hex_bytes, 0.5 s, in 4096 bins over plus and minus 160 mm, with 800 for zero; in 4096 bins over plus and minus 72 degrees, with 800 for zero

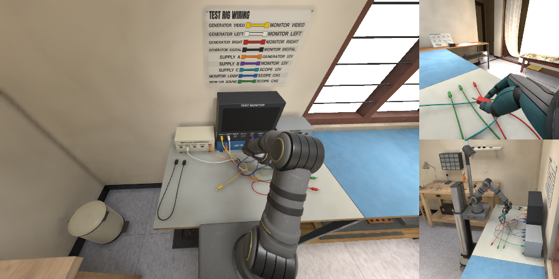R 363 597 405, 61 70 37, 51 0 -86, 0, tips 13 32 104, 13 51 105, 6 38 53. Base. Head -3 45. Camera 718, 0 71 71, 100 0 0

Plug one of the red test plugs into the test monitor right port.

6AC26661AA647F7597FFF7F477683F7E787F83F800800800800800800800800
